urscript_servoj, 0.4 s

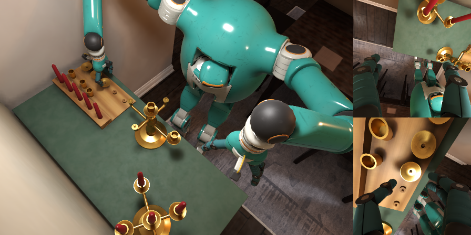R joints 99 110 -124 124 -97 50 16, 278 -454 70, -3 0 -100, -96 -28 3, 65, tips 0 -42 145, 12 41 147, -12 41 147. L joints 114 63 -61 84 -73 114 -37, 489 208 442, 0 0 -100, 0 -100 0, 126, tips 0 75 145, 12 -74 147, -12 -74 147. Torso joints 457. Base. Camera 746 138 1014, -44 -17 -88, -52 85 10
servoj([1.7272, 1.9137, -2.1568, 2.1710, -1.6907, 0.8741, 0.2839]) # right
rq_move(123) # right
set_thumb([0.000, -0.042, 0.145]) # right
set_index([0.012, 0.041, 0.147]) # right
set_middle([-0.012, 0.041, 0.147]) # right
servoj([1.9951, 1.0971, -1.0597, 1.4669, -1.2724, 1.9938, -0.6516]) # left
rq_move(0) # left
set_thumb([0.000, 0.075, 0.145]) # left
set_index([0.012, -0.074, 0.147]) # left
set_middle([-0.012, -0.074, 0.147]) # left
set_torso([0.457])
set_base([0.000, 0.000, 0.0000])

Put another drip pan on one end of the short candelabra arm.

servoj([1.7181, 1.9115, -2.1604, 2.1643, -1.6972, 0.8632, 0.2820]) # right
rq_move(122) # right
set_base([0.000, 0.000, 0.0003])
